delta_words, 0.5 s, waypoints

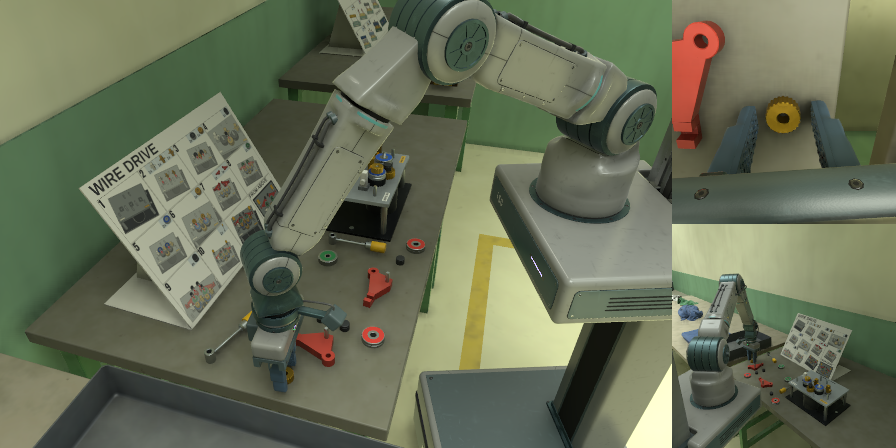R -88 658 521, 1 100 0, -20 1 -98, 40. Base. Camera 677, -1 58 81, 100 1 0

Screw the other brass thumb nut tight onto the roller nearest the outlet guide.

R down 2 away 1 tipaway 0 close 40 B500500500
